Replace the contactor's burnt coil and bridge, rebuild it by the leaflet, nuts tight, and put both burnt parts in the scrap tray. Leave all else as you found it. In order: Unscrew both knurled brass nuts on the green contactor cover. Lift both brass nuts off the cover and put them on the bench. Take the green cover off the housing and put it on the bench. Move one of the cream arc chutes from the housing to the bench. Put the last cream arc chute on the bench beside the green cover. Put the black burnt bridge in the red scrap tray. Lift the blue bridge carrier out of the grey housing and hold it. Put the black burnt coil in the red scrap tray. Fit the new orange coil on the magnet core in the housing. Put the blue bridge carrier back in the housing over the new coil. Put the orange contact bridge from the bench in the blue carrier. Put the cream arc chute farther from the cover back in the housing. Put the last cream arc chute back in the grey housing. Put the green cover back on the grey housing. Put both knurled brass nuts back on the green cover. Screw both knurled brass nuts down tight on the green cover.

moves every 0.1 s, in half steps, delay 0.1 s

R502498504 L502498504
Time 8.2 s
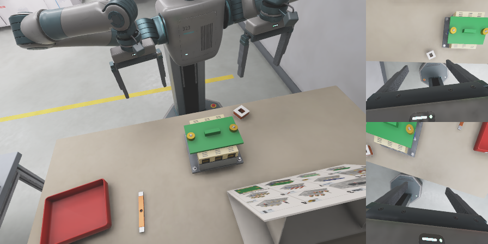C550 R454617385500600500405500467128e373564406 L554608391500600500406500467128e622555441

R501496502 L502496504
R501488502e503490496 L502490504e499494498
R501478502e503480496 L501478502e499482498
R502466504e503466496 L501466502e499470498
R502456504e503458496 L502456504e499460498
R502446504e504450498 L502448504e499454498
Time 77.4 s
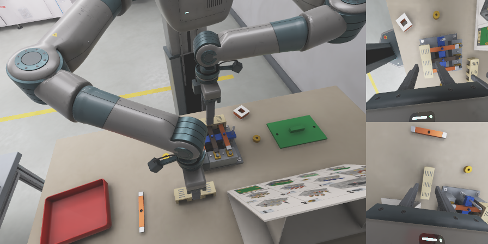C550 R493649307500600500484500599056e418558338 L509638366500600500516500401057e592561377

hold
hold
hold
hold
hold
hold
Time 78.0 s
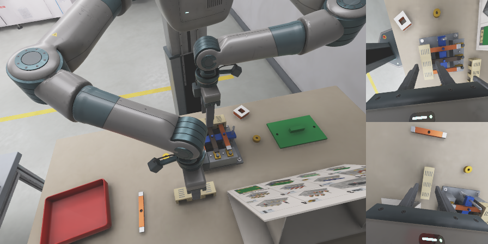C550 R493649307500600500484500599056e418558338 L508640366500600500516500401057e592563377

R502496504 L504498503
R505496504
L504498503
L504498503
hold
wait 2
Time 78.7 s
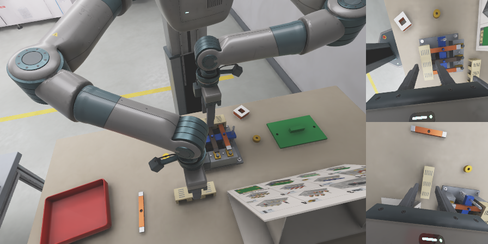C550 R493649307500600500484500599056e418558338 L509640366500600500516500401057e592563377

L500514504
L500528504
L500534504
L499526503
L499514503
hold
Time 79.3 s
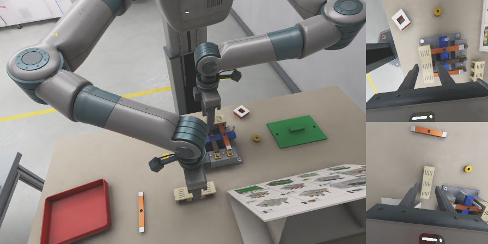C550 R493649307500600500484500599056e418557338 L509645366500600500516500401057e592566377

hold
L502500504498500501469
hold
hold
hold
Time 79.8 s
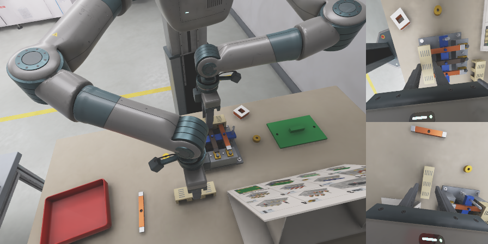C550 R493649307500600500484500599056e418557338 L509646366500600500516500401037e592566378

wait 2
L501494502
L501488502
L501480502
L502476504
L500476504
L501474502
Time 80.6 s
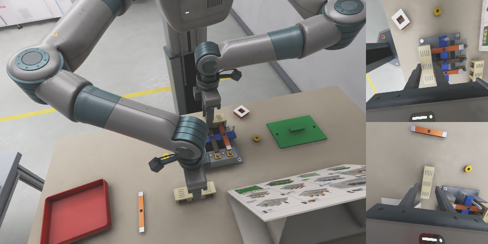C550 R493649307500600500484500599056e418558338 L509644366500600500516500401037e592565377

L501464502
L501452502
L502434504
L505422504e506448494
L518426509e515448499
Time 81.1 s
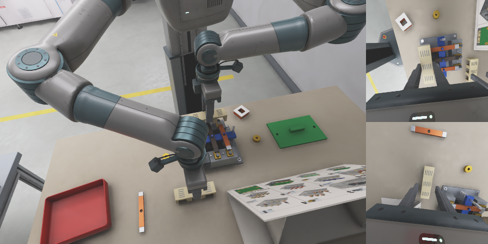C550 R493649307500600500484500599056e418557338 L509635366500600500516500401037e592560377

L537438514
L569458527
L594474536
L610490541
L616502545502500499500
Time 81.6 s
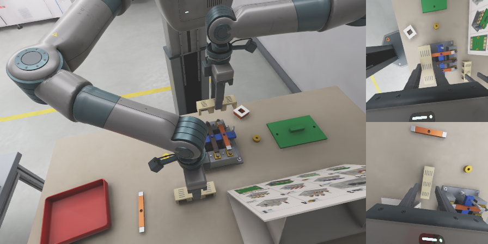C550 R493649307500600500484500599056e418557338 L519623370499600499516499401037e603551379

L619508546
L619510546
L618510544
L616512545e605498583
L608524542
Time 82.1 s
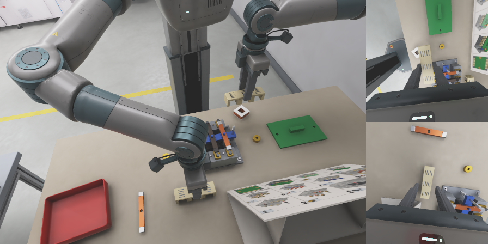C550 R493649307500600500484500599056e418557338 L545625379499600500516500401037e628552393

L598542539
L586564534
L577582530
L573592527
L571596528
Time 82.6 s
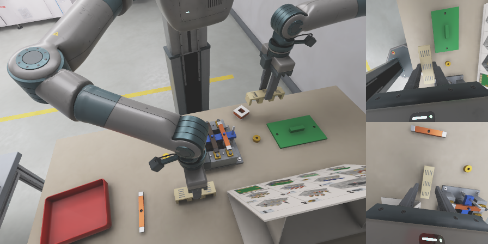C550 R494649307500600500484500599056e418557338 L566636387500600500516500401037e646558411

L569594527e540544572
L561590526e531538563
L542570519e521528543
L521546509
L504526503
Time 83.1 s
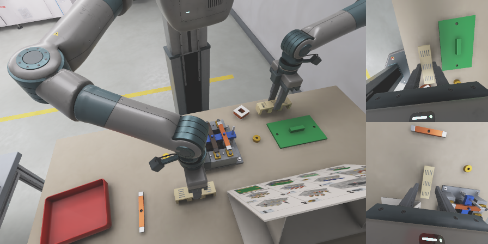C550 R494649307500600500484500599056e418558338 L580657392500600500516500401037e654567426

L498516501
hold
L499502503
hold
hold
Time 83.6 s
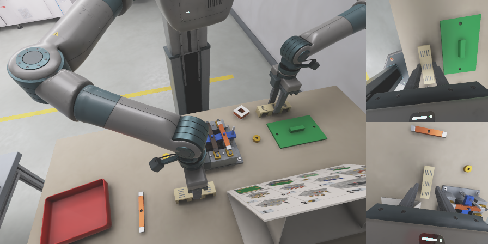C550 R494649307500600500484500599056e418558338 L581661392500600500516500401037e654570427

hold
L499498503
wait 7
L499498503500500500519
hold
hold
hold
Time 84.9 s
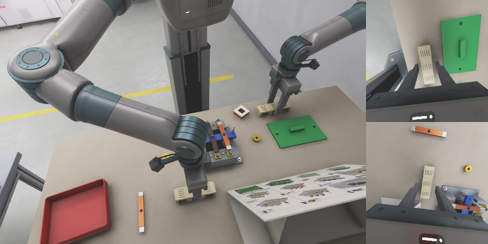C550 R494649307500600500484500599056e418558338 L581661392500600500516500401056e654570427

R499498503500500500473
R499484503500508500500 L500486500
R499460503499524498500 L500468500
R500436504499540498500 L498462501
R501420506500550500500 L495468503
R506426520500552500500 L479472500
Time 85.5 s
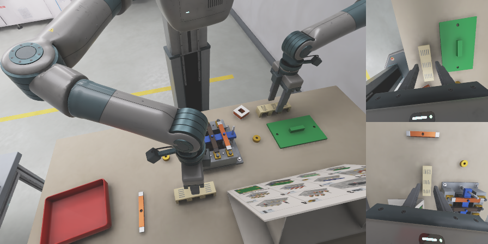C550 R494642307501600500500500600031e416555338 L581656392500600500516500401056e655568427

R509442534501548502500 L457470496
R518462560501552502500 L448470491
R527474585500562500500 L451474492
R534480607500572500500e513496495 L466480495
R537484616500578500500e521500493
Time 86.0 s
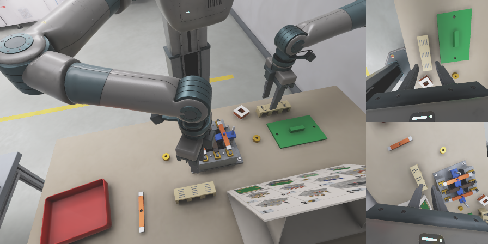C550 R497632318500600500542500591029e415550338 L572650390500600500516500401056e651566420

R539486620500580500500e531500490
R539488620502580499500
R538494618502580499500
R537502616502580499500
R533516600502572499500
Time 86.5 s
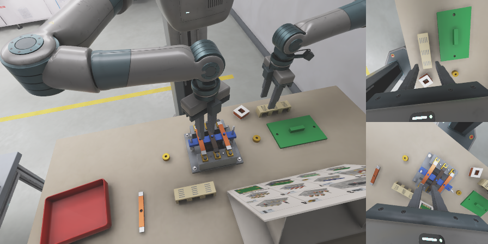C550 R506629344500600499586500550029e421551336 L571649390500600500516500401056e649566418

R525530577503562501500
R515546551503542501500
R507558526
R501556511500508500500e506534503
R499544503e502526504
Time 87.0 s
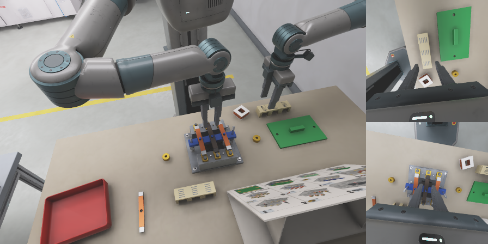C550 R510638357500600500599500517029e429559335 L571649390500600500516500401056e649566418

R498526501e501514502
R499512503e498508501
hold
R499500503
hold
hold
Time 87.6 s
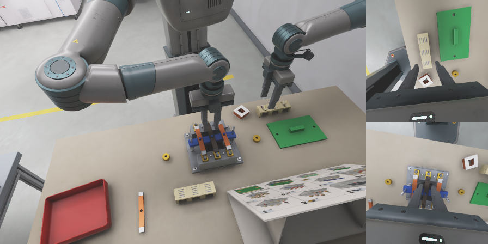C550 R510643357500600500599500516029e430562336 L571649390500600500516500401056e649566418

hold
R498498501
L496500502
hold
R498498501
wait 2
R498512501
R498524501
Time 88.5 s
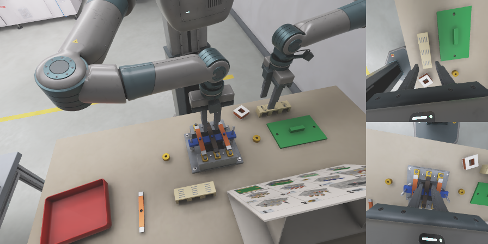C550 R510643357500600500599500516029e429562336 L571650390500600500516500401056e649567418

R498528501 L498498501
R498522501
hold
R499504503
hold
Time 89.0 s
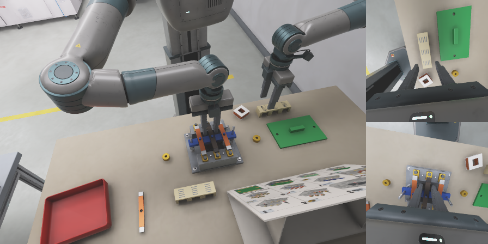C550 R510648357500600500599500517029e429566336 L570649390500600500516500401056e649567418

R501498502499500498478
hold
hold
R498498501500500500500
hold
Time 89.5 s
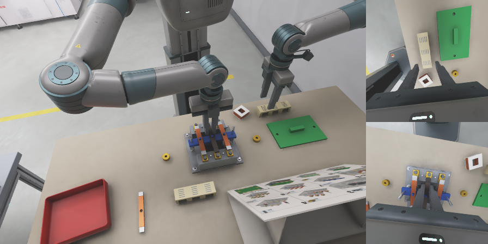C550 R510648357500600500599500517015e429566336 L570649390500600500516500401056e649567418

hold
R499494503
R499488503
R499478503
R498470501
R499464503
R499456503
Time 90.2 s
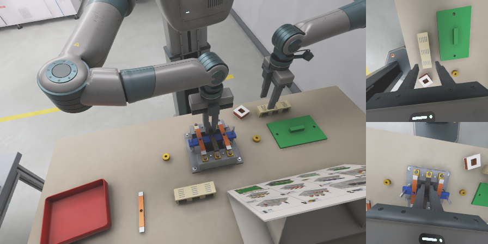C550 R510646357500600500599500516015e429564336 L570649390500600500516500401056e649567418

R501446502e503464494
R497436499e499454494
R480436492
R459442483500498500500
R430460467
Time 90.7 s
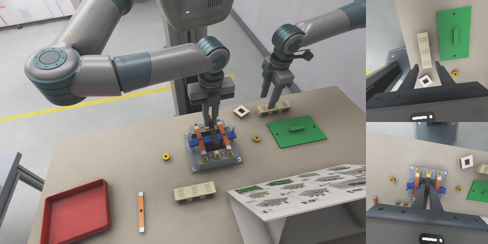C550 R509634356500600500599500517015e428556335 L571649390500600500516500401056e649566418

R406476455500496500500
R393496448500496500500
R388508446500496500500
R388516446501496502500e396496551
R388520446498496501500e402492554
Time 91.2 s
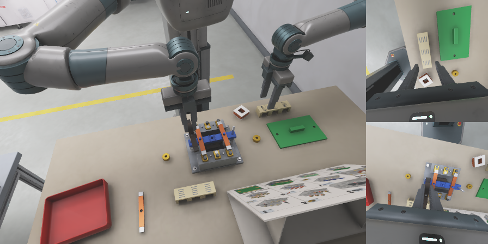C550 R490630347501600500598499519015e405552342 L570649390500600500516500401056e649567418

R391522447498496501500
R391526447498496501500
R392528446498496501500
R392528446498496501500
R392528446498496501500
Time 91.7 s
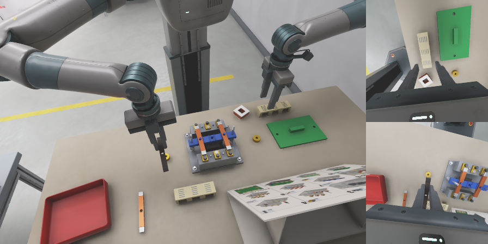C550 R465636334500600501597500522015e384552355 L570649390500600500516500401056e649567418

R391528447498496501500
R391528447498496501500e454496545
R393528448498496501500e463496538
R393528448498496501500e471496531
R393528448498496501500
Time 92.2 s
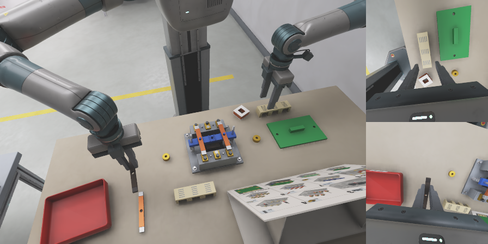C550 R441643322500600500597500526015e372552366 L570649390500600500516500401056e649566418

R392528446498496501500
R393526448498496501500
R396524449498496501500
R406524455
R424518463498498501500
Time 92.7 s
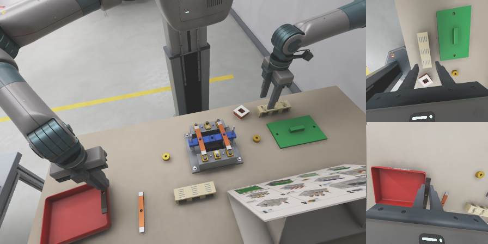C550 R417650310500600501596499529015e367552372 L570649390500600500516500401056e649566418

R443512474498498501500
R467506486
hold
hold
hold
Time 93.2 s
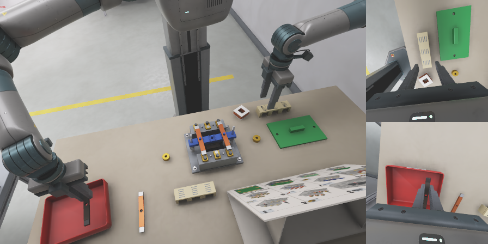C550 R405653304500600500595500530015e367553373 L570649390500600500516500401056e649566418

hold
hold
R504494503
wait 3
R505500504
R506506508
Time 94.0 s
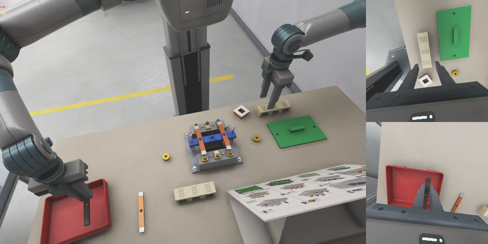C550 R406653304500600500595500530015e367553373 L570649390500600500516500401056e649566418

R506524508
R503540505
R502548504
R501544502e516512483
R501536502
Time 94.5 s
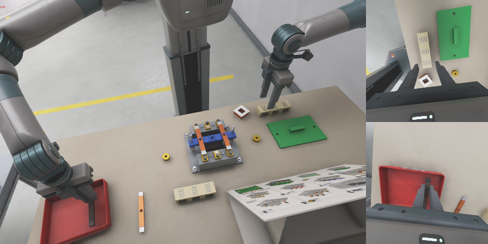C550 R406661304500600500595500530015e368556372 L570649390500600500516500401056e649566418

R499524503
R499512503
R502504504
hold
hold
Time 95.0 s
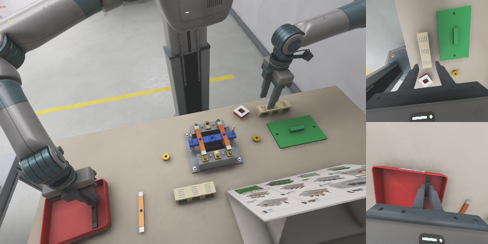C550 R406665304500600500595500530015e370557370 L570649390500600500516500401056e649567418

R502496504500498500500
hold
hold
R501498502500500500514
hold
hold
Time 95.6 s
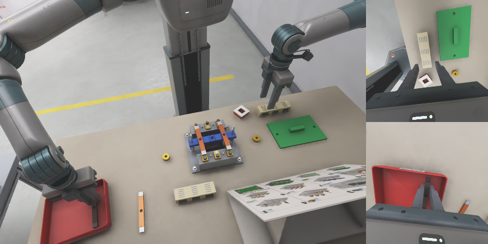C550 R406665304500600500595500531030e370557370 L570649390500600500516500401056e649567418

hold
R501494502 L498496501500500500486
R501480502 L485488492
R501464502 L466476479e474484459
R501444502 L445460464
R502432504 L427448452
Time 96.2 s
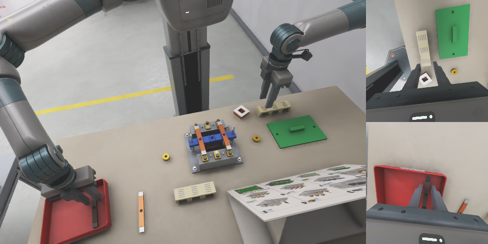C550 R406663304500600500595500531029e369556371 L568648388500600500516500401042e647566415

R508434507 L415442446
R518448513 L411440443
R543460525 L410444441
R567470537 L409450439
R587484545 L406462439e409478431
